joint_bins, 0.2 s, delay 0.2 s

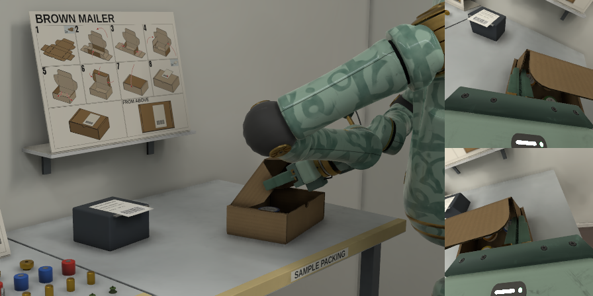R joints 46 37 -94 131 19 -127 142, 406 -140 925, 89 -11 -44, -15 -99 -5, 2. L joints 68 20 -113 123 36 -127 155, 422 48 924, 89 -4 -46, -3 -100 4, 2. Torso joints 358. Base. Camera -97 1425 1280, 41 -89 -19, -91 -42 1

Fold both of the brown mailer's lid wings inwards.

128 128 127 126 125 128 130 7 126 128 129 127 125 129 126 7 128 128 128 128
